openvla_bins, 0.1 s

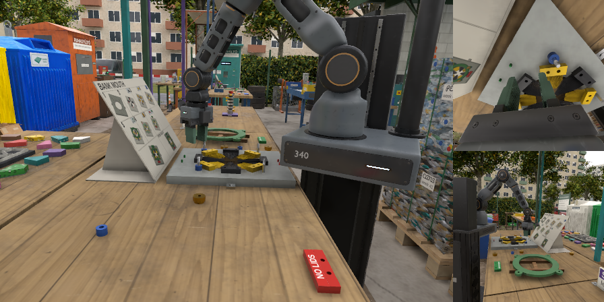R -98 -42 968, -4 96 26, 68 -16 71, 37. Base. Camera 302, 3 -96 -26

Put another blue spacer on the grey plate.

122 134 106 129 118 126 99 128 128 128
